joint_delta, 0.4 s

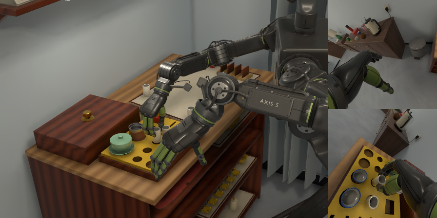R joints 60 25 -68 91 63 -59 1, 511 5 883, 1 3 -100, 53 85 3, 25, tips 15 24 125, 24 63 125, 7 63 125, -11 43 56, -22 41 51. L joints 60 113 -47 122 84 -67 41, 341 489 1097, 0 0 -100, -92 -38 0, 96, tips 15 12 123, 21 -106 124, 4 -106 125, -13 -107 122, -28 -104 102. Torso joints 424. Base. Camera 185 1368 1750, 18 -86 -49, -98 -18 -6

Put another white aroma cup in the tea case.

R482498494486490520489485t502515497i498491497m500495498r500500500l501500500 B500500500
